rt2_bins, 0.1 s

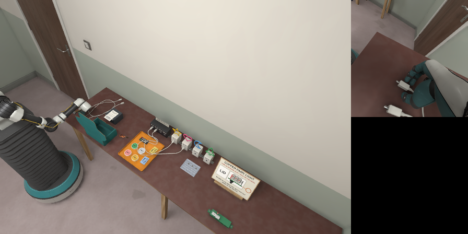R 477 -188 15, -7 2 -100, 23 97 0, 24, tips 15 27 124, 23 66 125, 6 66 125, -10 40 66, -21 39 60. Base. Camera -165 -1634 1617, 55 35 -76, 58 -81 4

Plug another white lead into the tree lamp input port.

0 128 128 128 128 128 128 211 128 129 128 128 127 128 128 127 128 128 128 128 128 128 128 128 128 128
